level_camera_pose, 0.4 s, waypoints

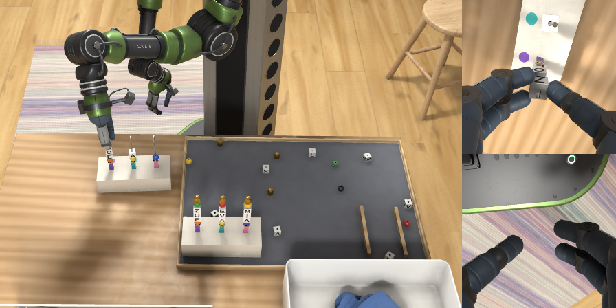R -208 1596 1721, 0 100 0, -62 0 -78, 27, tips 0 -23 145, 12 22 147, -12 22 147. L -268 1133 1103, 6 100 4, 20 3 -98, 10, tips 0 14 145, 12 -12 147, -12 -14 146. Base. Camera 2102, 2 73 68, 100 -2 0
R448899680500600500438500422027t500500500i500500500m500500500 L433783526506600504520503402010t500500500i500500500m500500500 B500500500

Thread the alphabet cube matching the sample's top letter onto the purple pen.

R448899680499600500438500422027 L433785526506600504520503402012t500502500i500498500m500498500
